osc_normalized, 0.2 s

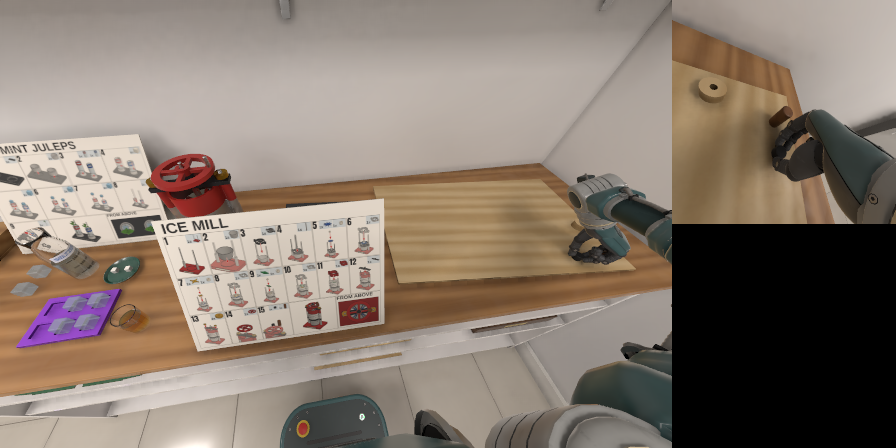R 372 -741 28, 0 0 -100, -56 -83 0, 16, tips 15 32 125, 24 63 126, 6 63 126, -10 40 66, -21 39 59. Base. Head -9 49. Camera 129 -18 556, 65 -10 -75, -15 -99 0

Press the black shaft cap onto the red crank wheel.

[0.000, 0.000, 0.000, 0.000, 0.000, 0.000, 1.00, 0.007, 0.037, -0.015, 0.000, -0.012, -0.003, 0.000, -0.015, -0.006, 0.000, 0.004, -0.013, 0.000, 0.000, -0.015, 0.000, 0.000, 0.000, 0.000, 0.000]
